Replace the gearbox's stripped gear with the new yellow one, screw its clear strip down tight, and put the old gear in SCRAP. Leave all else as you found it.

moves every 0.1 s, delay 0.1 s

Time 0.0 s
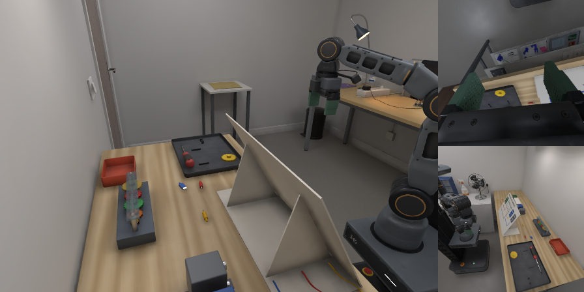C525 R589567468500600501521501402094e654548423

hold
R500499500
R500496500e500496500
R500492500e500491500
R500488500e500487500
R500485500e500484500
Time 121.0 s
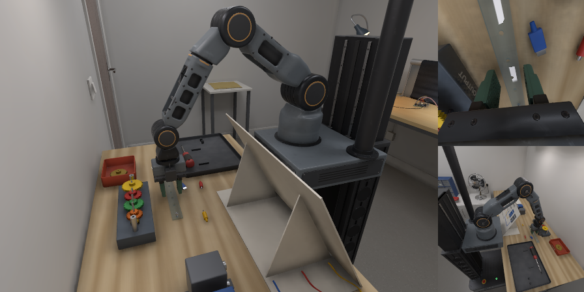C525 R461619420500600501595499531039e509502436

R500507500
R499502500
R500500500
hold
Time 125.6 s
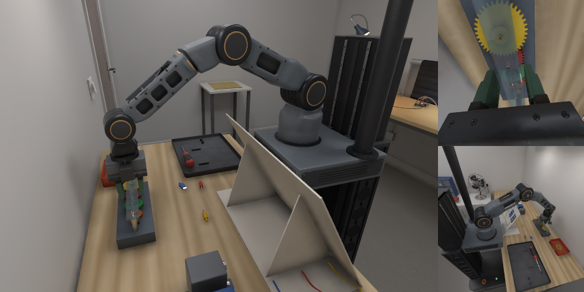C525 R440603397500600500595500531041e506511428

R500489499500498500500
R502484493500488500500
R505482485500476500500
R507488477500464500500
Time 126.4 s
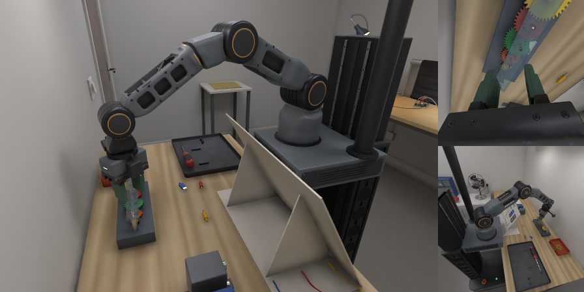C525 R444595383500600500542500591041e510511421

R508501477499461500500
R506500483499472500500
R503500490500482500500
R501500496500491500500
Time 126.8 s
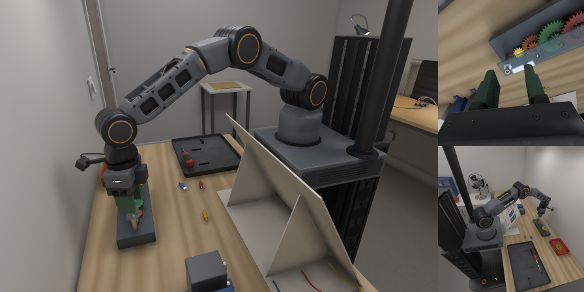C525 R447595374500600500491500600041e511513418

hold
R500499500
R500500500
R500501500500501500475
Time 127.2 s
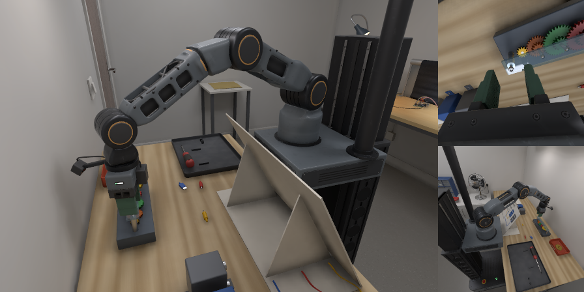C525 R447595373500600500486500599041e511513417

R500505501
R500510501
R500512500
R500511500
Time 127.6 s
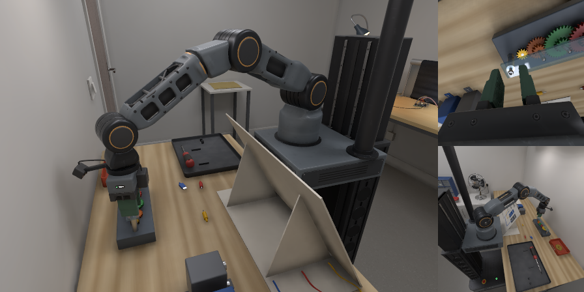C525 R447598373500600500487500599022e511514417

hold
R500502500
R500500500
hold
R500500500500500500485
hold
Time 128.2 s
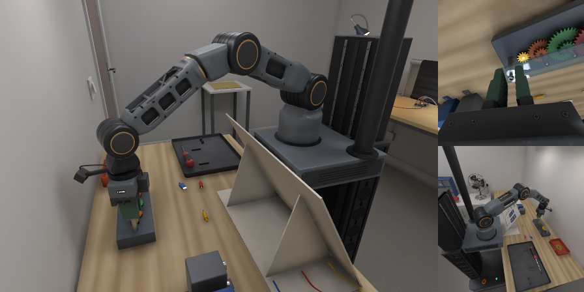C525 R447600373500600500487500599016e510515417

R500500500500505500500
R500500500500524500500
R500500500500544500500
R500500500500552500500
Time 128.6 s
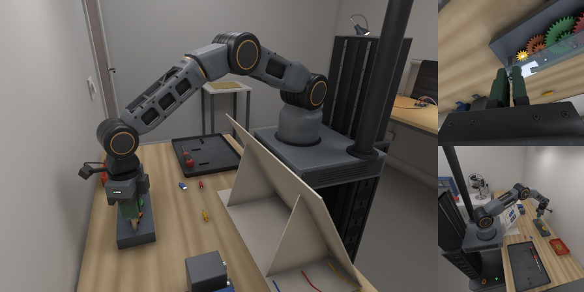C525 R447601373500600500512500599008e510516417

R500500500500553500500
R500500500500555500500
R500500500500554500500
R500500500500554500500
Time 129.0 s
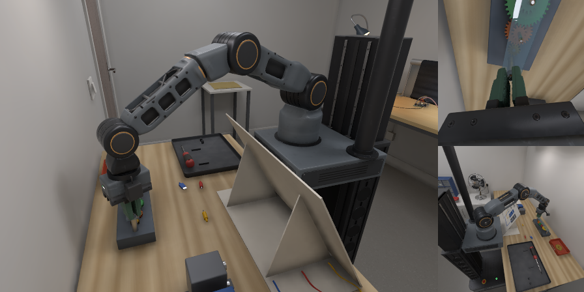C525 R447601373500600500581500559008e510515417

R500500500501555500500
R500500500501554500500
R500500500500554500500
R500500500500554500500
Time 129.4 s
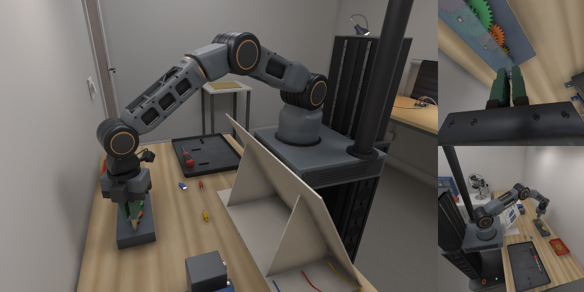C525 R447601373500600500598500480008e510516417

R499500500500554500500
R499500500500554500500
R499500500501555500500
R499500500501555500500
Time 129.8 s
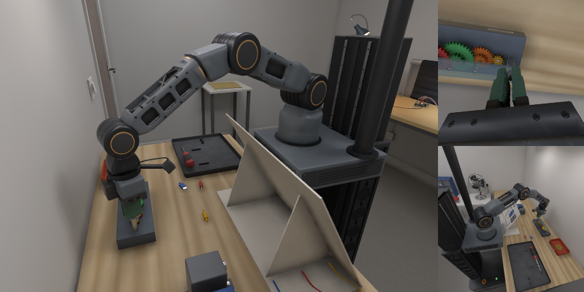C525 R447601373500600500552500414008e510516417

R499500500500554501500
R499500500500554501500
R499500500500554500500
R499500500500554500500
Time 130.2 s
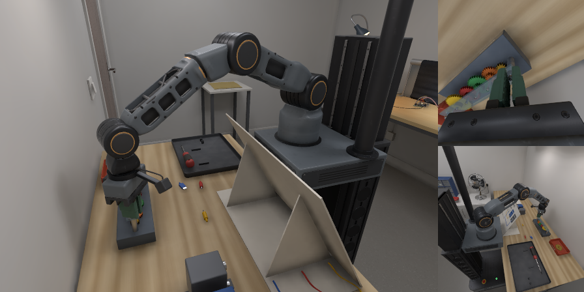C525 R447601373500600500463500407008e510516417

R499500500501555500500
R499500500501555500500
R499500500501554501500
R500500500500554501500
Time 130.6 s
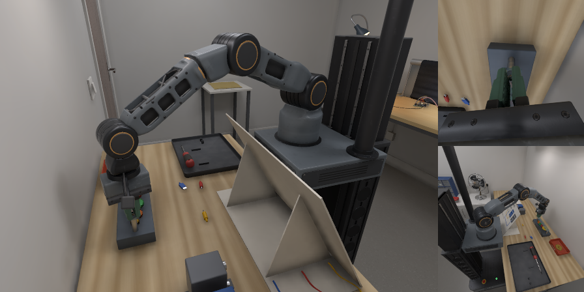C525 R447601373501600500410501456008e510516417

R500500500500553501500
R500500500501555500500
R500500500501551500500
R500500500500532500500
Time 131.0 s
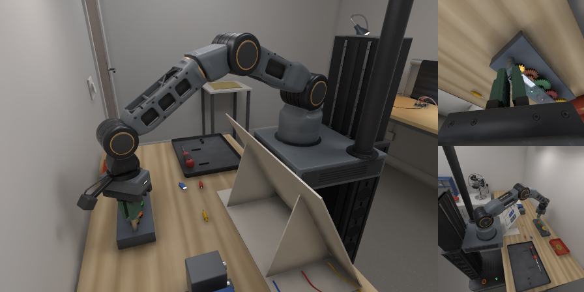C525 R447601373500600500410500544008e510516417

hold
hold
hold
R500500501500499500510
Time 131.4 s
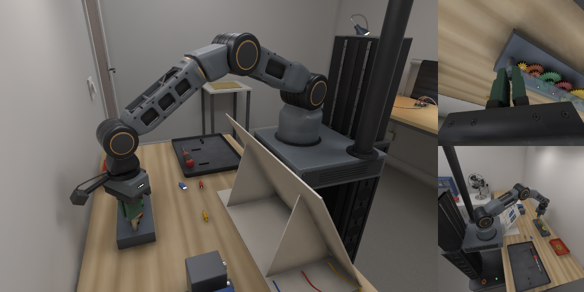C525 R447601373500600500415500552008e510516417

R500500500500495500508
R500500500500475500500
R500500500500453500500
R500500500500442500500
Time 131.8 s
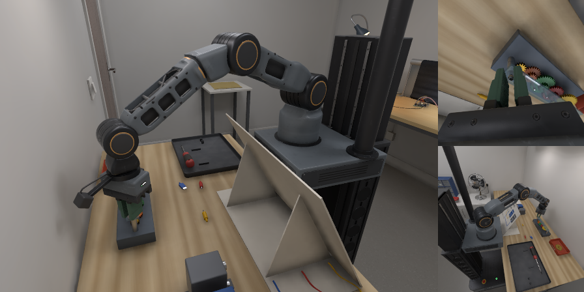C525 R447601373500600500401500517016e510516417

R500500500499442500500
R500500501499441500500
R499499501500442500500
R500499500500441500500
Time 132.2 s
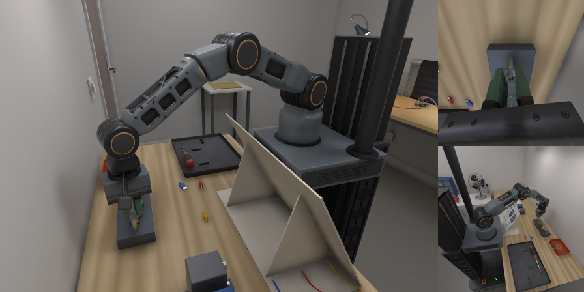C525 R447601373500600500418500442016e510515417

R500500500500441499500
R500500500500442499500
R500500500499442500500
R500500500499441500500
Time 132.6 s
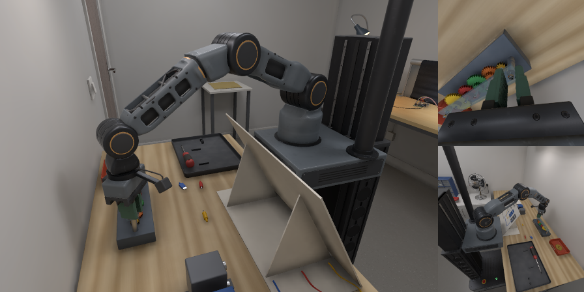C525 R447601373500600500494500400016e510516417

R500500500500442500500
R500500500500442500500
R500500500500441500500
R500500500500441500500
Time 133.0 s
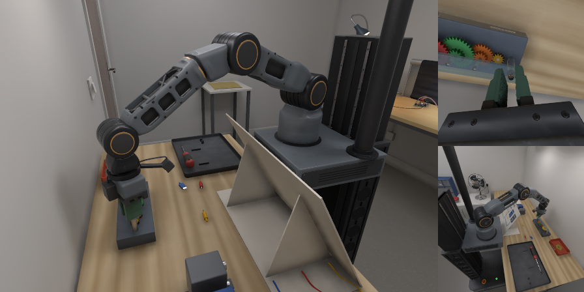C525 R447601373500600500574500433016e510516417

R500500500500441500500
R500500500500441499500
R500499500499442499500
R500500500499441500500
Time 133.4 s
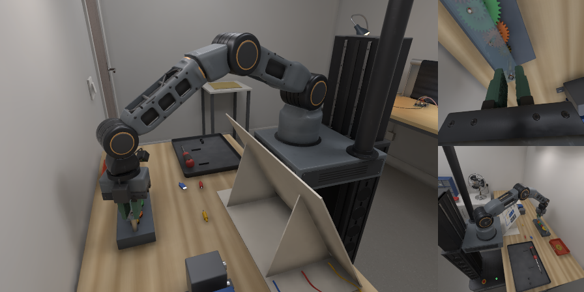C525 R447601373500600500599500517016e510516417

R500500500500441500500
R500499500500441500500
R500500500499442500500
R500500501499441500500
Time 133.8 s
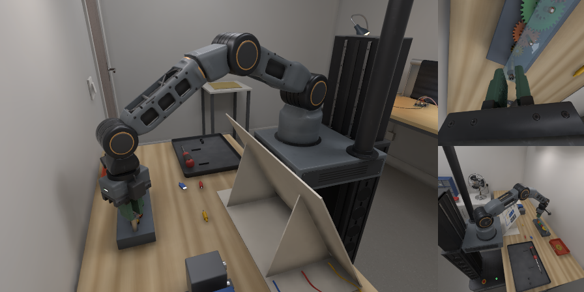C525 R447601373500600500548500588016e510516417

R500500501500446500500
R500499500500466500500
hold
hold
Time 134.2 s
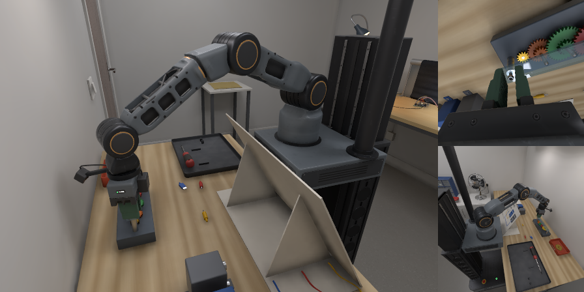C525 R447600373500600500487500599016e510516417

R500500500500500500500
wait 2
R500500500500501500491
R500500500500506500500
R500500500500526500500
R500500500500547500500
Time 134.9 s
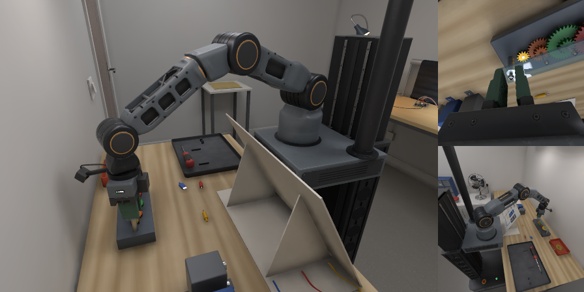C525 R447600373500600500496500600016e510516417

R500500500500557500500
R500500500501558500497
R500500500501558500500
R500500500500559500500
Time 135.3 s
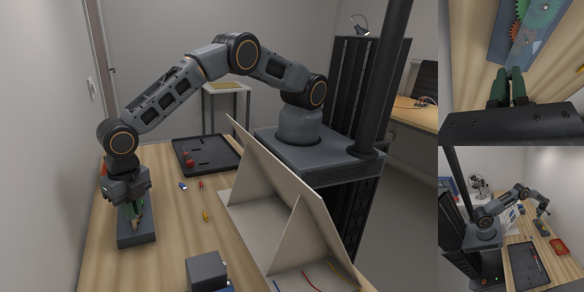C525 R447600373500600500572500569008e510516417

R500500500500559500500
R500501500501558500500
R500501500501559500500
R500501500500558500500
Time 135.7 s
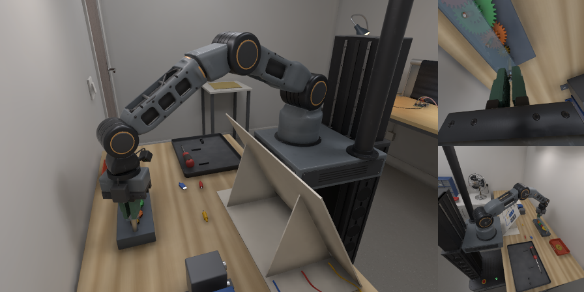C525 R447600373500600500599500487008e510516417

R500501500500560500500
R499501500501559500500
R499501500501559500500
R499501500500558500500
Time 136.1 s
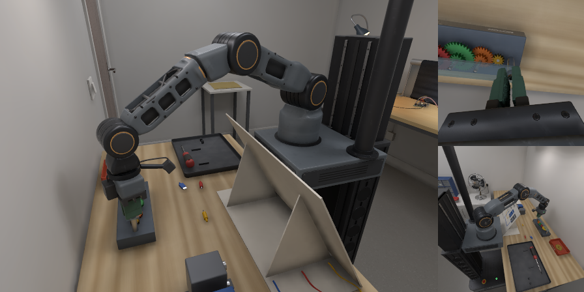C525 R447600373500600500551500414008e510516417

R500501500500559500500
R500501500500559501500
R499501500501559501500
R499501500501559500500
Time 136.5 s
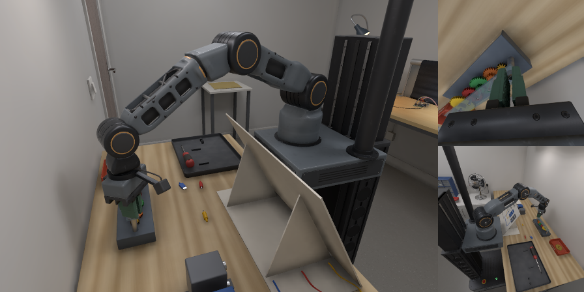C525 R447601373500600500455500411008e510516417

R499501500500559500500
R500501500500559500500
R500501500500560500500
R500501500500559500500
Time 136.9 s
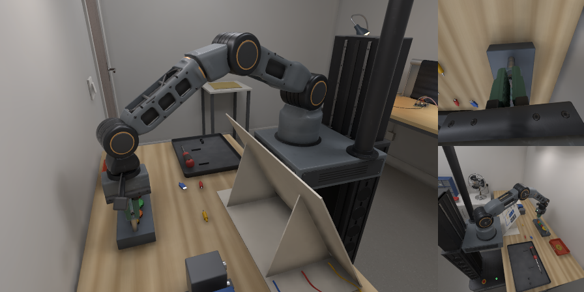C525 R447601373500600500402500481008e510516417

R500501500501558500500
R500501500501554500500
R500501500500534501500
R500501500500512500500
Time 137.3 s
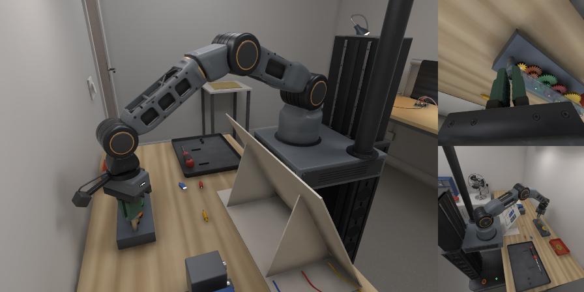C525 R447601373500600500412500548008e510516417

hold
R500501500500500500500
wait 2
R500501500500499500508
R500501500500494500500
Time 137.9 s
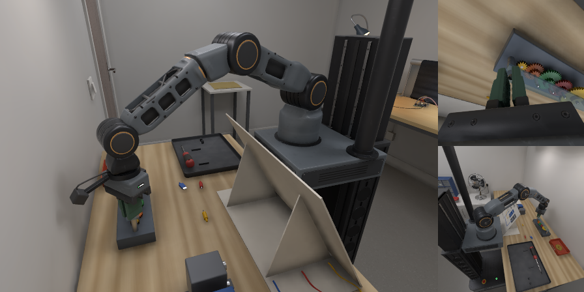C525 R447601373500600500415500553008e510516417

R500501500500474500500
R500501500500452500500
R500501500500442500500
R499500500500440500500
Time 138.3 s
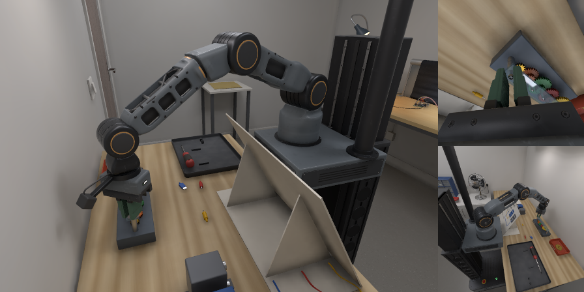C525 R447601373500600500402500518016e510516417

R500499500499440500500
R500500500499442499500
R500500501500442500500
R500500500500442500500
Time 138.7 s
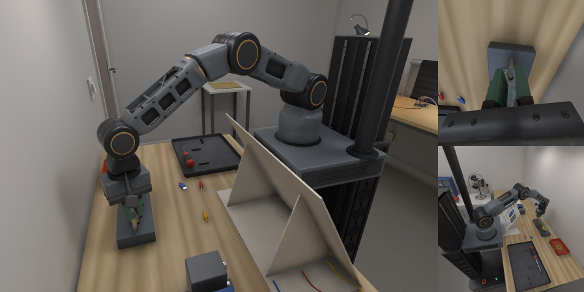C525 R447601373500600500426500433016e510516417

R500499500500441500500
R500500500500441500500
R500500500500441499500
R500500500500441499500
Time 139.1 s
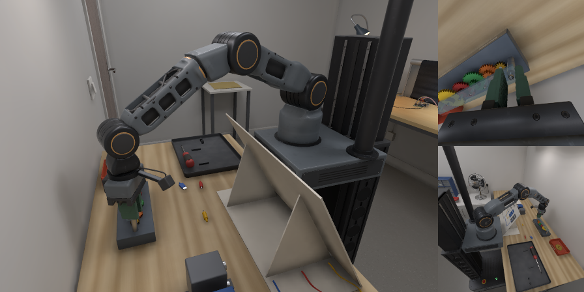C525 R447601373500600500517500401016e510516417

R500500500499442500500
R500500500499442500500
R500500500500442500500
R500500500500441500500
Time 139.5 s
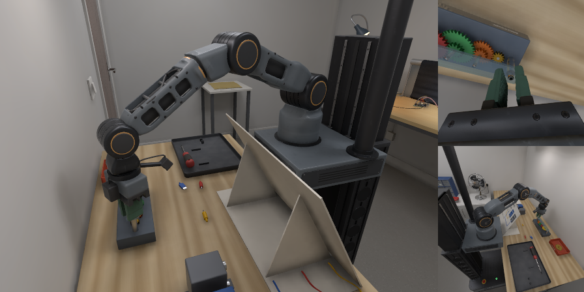C525 R447601373500600500581500442016e510516417

R500500500500441500500
R500500501500441500500
R500500500500442500500
R500500500499442499500
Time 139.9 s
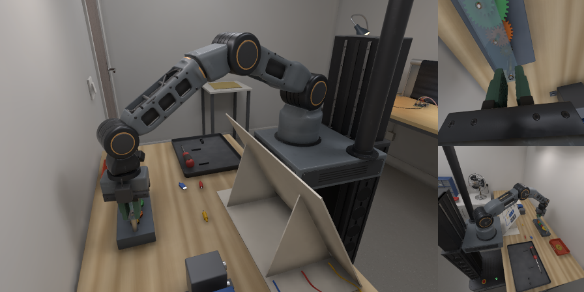C525 R447601373500600500596500528016e510516417

R500500500499441499500
R499500500500441500500
R500499500500441500500
R500500500499445500500
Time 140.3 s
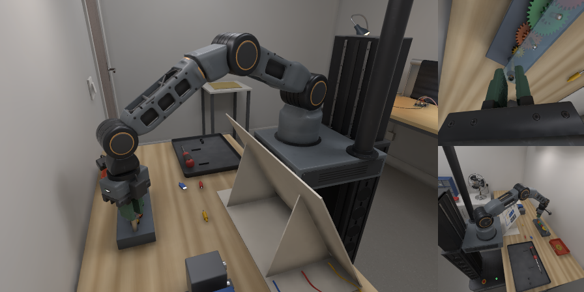C525 R447601373500600500539500592016e510516417

R500500500499467500500
R500500500500489500500
hold
R500500500500500500500
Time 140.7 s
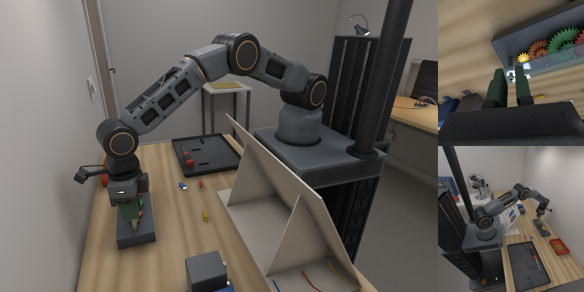C525 R447601373500600500487500599016e510516417

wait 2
R500500501500501500491
R500500501500505500500
R500499500500526500500
R500499500500547500500
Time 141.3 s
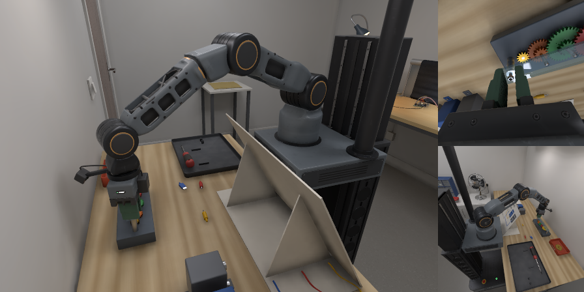C525 R447601373500600500490500599016e510516417

R500500500501556500500
R500500500501559500500
R500500500501559501500
R500500500500559501497
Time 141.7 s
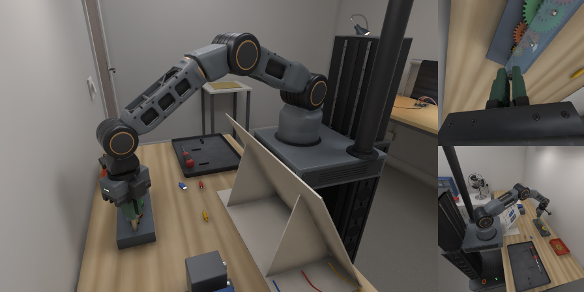C525 R447601373500600500564500577008e510516417

R500500500500559500500
R500500500500559500500
R500500500500559500500
R500500500500558500500
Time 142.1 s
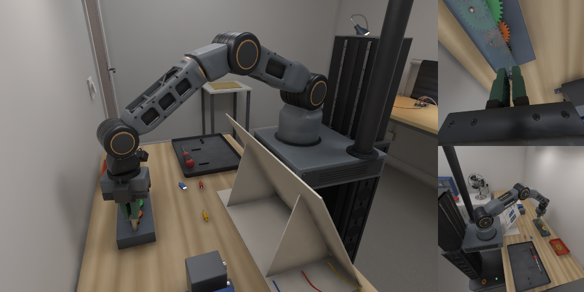C525 R447601373500600500600500497008e510515417

R499500500501559500500
R499500500501558500500
R499500500500559500500
R499500500500558500500
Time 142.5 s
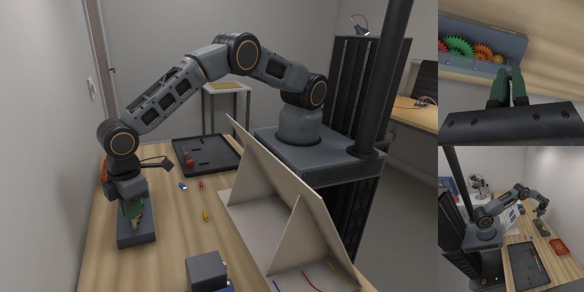C525 R447601373500600500551500414008e510516417

R499500500500558500500
R499500500500559501500
R499500500501558501500
R499500500501558500500
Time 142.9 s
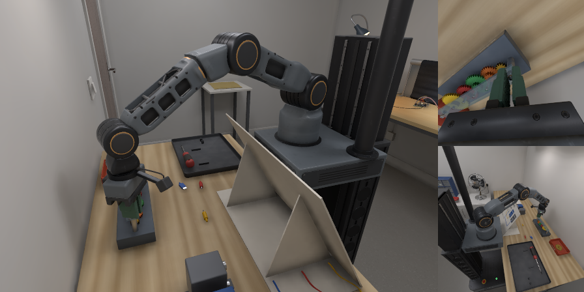C525 R447601373500600500464500407008e510516417

R499500500500558500500
R499500500500559501500
R499500500500559501500
R499500500500559500500
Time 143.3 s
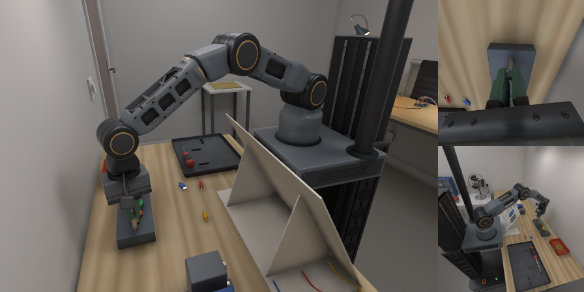C525 R447601373500600500405500469008e510516417

R500500500500558500500
R500500500501555500500
R500500500501534500500
R500500500500512500500
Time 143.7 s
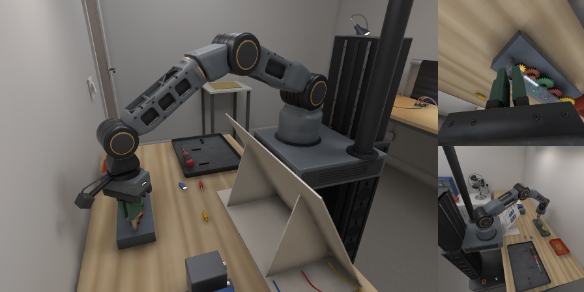C525 R447601373500600500410500543008e510516417

hold
hold
R500500501500499500508
R500500501500494500500
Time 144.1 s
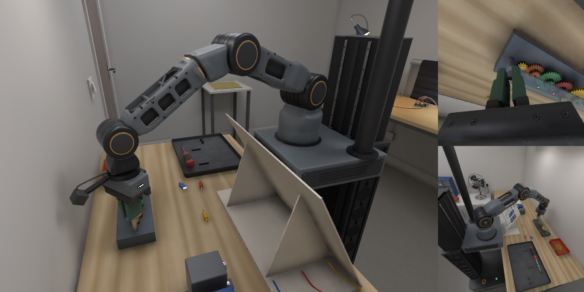C525 R447601373500600500415500552008e510516417

R500500501500474500500
R500500500500453500500
R500500500500443500500
R500500500499441500500
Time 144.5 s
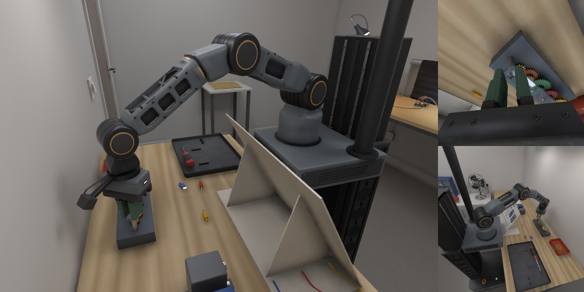C525 R447601373500600500401500517016e510516417

R500499500499440500500
R500499500500441500500
R500500500500441500500
R500501500499442500500
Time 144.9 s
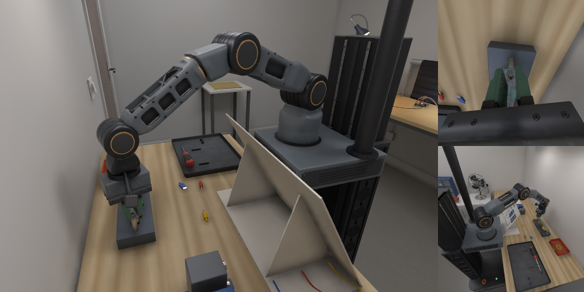C525 R447601373500600500426500433016e510516417

R500500500499442500500
R500500500500441500500
R500500500500441500500
R500500500500442500500
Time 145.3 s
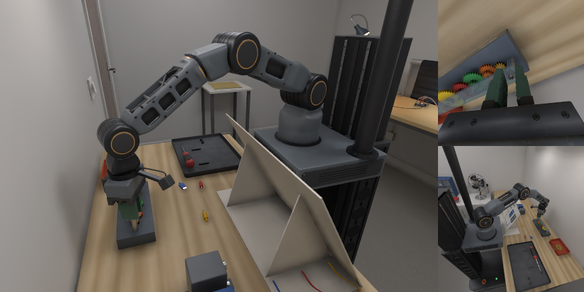C525 R447601373500600500517500401016e510515417

R500500500500442500500
R500500500500441500500
R500500500500440499500
R500500500500441499500
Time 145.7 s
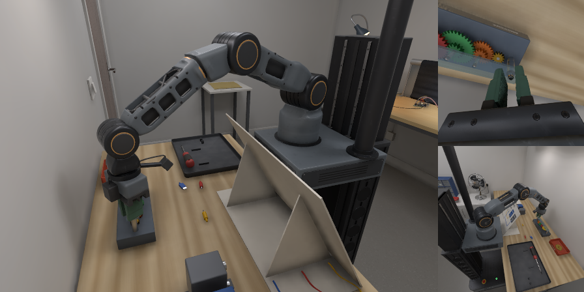C525 R447601373500600500588500452016e510516417

R500500500500442500500
R500499500499441500500
R500499500499441500500
R499500501500441500500
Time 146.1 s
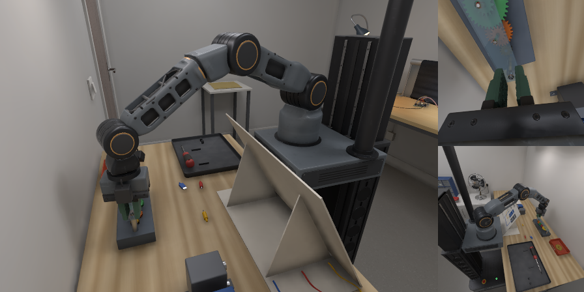C525 R447601373500600500593500538016e510516417

R500500501500441500500
R500500500499442500500
R500500500499442500500
R500500500500445500500
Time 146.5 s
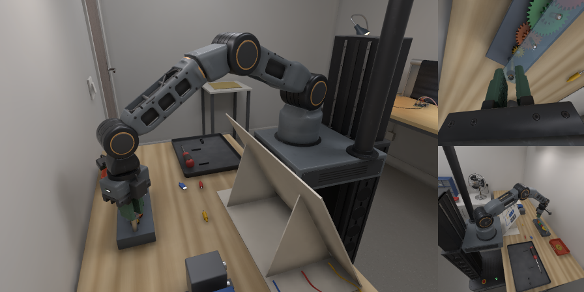C525 R447601373500600500539500592016e510516417

R500500500500466500500
R500500500500488500500
hold
hold
